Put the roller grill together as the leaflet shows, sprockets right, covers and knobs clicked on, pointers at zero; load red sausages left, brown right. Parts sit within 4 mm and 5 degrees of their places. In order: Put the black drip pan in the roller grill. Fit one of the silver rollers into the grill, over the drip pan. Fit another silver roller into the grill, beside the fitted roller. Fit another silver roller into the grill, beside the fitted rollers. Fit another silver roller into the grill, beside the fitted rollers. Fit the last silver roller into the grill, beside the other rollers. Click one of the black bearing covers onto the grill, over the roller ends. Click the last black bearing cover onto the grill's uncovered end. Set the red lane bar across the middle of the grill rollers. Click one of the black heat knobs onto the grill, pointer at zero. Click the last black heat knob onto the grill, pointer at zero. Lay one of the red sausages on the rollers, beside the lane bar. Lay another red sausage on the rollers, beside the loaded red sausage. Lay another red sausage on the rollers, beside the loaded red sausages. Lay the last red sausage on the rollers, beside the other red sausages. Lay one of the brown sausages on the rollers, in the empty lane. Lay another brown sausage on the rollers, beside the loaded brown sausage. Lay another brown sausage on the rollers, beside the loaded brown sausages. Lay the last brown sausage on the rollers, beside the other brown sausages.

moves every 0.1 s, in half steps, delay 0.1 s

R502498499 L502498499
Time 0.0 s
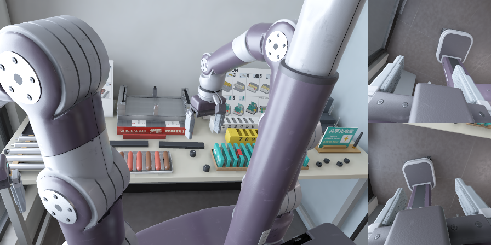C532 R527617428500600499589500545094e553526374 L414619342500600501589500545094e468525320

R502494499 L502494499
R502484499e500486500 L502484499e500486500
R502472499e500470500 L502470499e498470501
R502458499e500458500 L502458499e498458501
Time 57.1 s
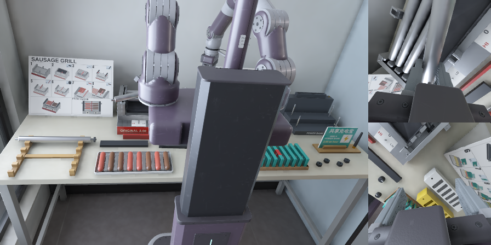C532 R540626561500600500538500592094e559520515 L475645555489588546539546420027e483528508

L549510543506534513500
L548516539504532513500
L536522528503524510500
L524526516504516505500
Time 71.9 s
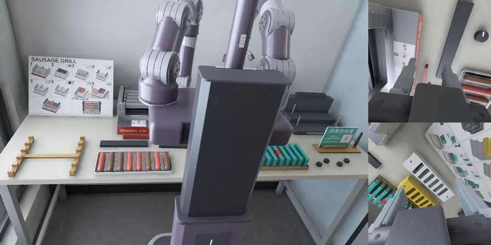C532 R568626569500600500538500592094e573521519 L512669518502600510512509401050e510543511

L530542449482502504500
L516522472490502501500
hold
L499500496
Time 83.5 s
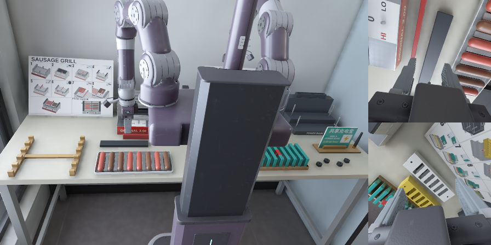C532 R567626569500600500538500592094e573521519 L449674505500600501518501402050e453548498

L486508490499508503500
hold
hold
hold
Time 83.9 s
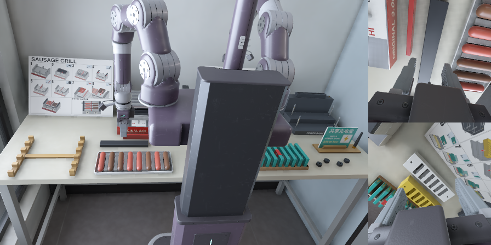C532 R567626569500600500538500592094e573521519 L447675504500600501515501401050e453549496

hold
L502528499
L504558501
L506566500502500499500
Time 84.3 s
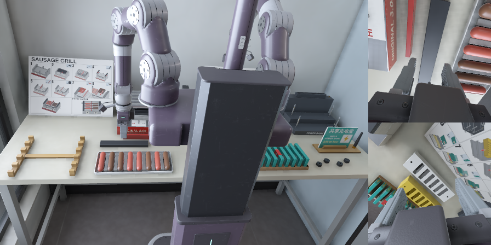C532 R567626569500600500538500592094e573521519 L447681504500600500515500401050e453555496

L504558501
L502546499
L499534498
L499518498
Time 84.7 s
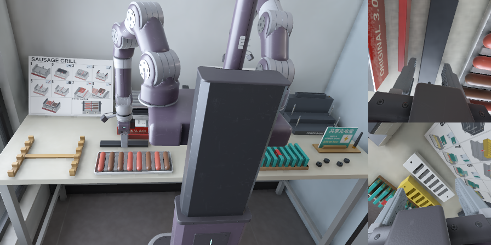C532 R567626569500600500538500592094e573521519 L447692504500600501515501401050e452565497

hold
hold
hold
hold
L502498499500498500460
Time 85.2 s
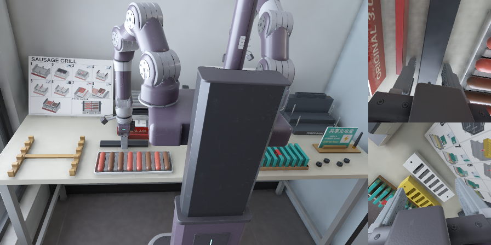C532 R567626569500600500538500592094e573521519 L447693504500600501515501401050e453566496

L502498499500498500460
L502498499500500500460
L501498497500500500490
L501498497500500500490
